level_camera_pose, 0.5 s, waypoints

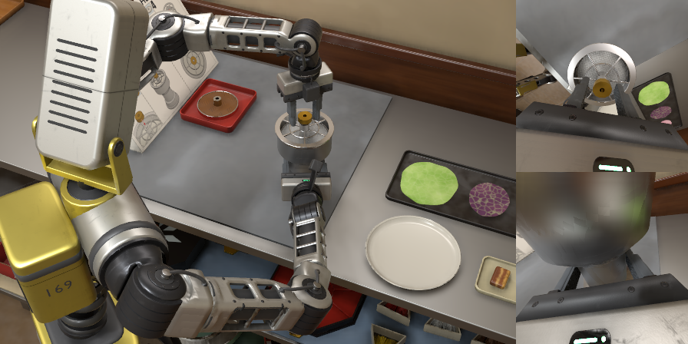R 69 1168 1192, 0 17 99, 100 0 0, 74. L 68 1023 1191, 0 100 0, 94 0 35, 46. Base. Camera 1250, -2 71 71, 100 3 0
R517792548500517599600500500074 L517756548500600500594500535046 B500500500

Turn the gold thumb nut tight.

R517792548500517598600500500064 L517756548500600500550500587046
